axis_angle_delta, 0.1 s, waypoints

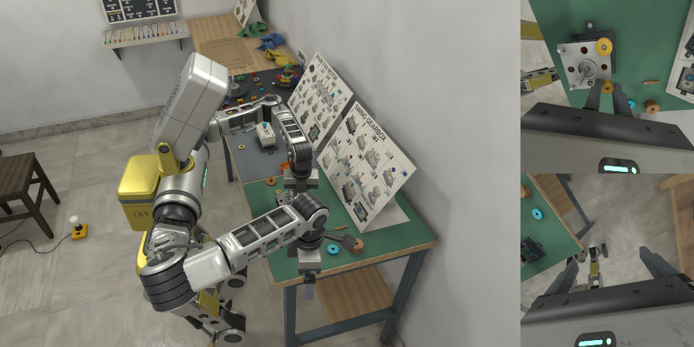R 380 -309 292, 0 0 -100, 0 -100 0, 110. L 402 79 129, 0 0 -100, 100 -6 0, 21. Base. Camera 309 -805 1055, -3 74 -67, 100 0 -5

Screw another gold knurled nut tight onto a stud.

right position: -0.1 -0.1 0.0
left position: 0.0 0.0 -0.1; rotation: 0.00 0.00 -1.00 29.6; gripper: 0.0
base: 0.0 0.0 0.0
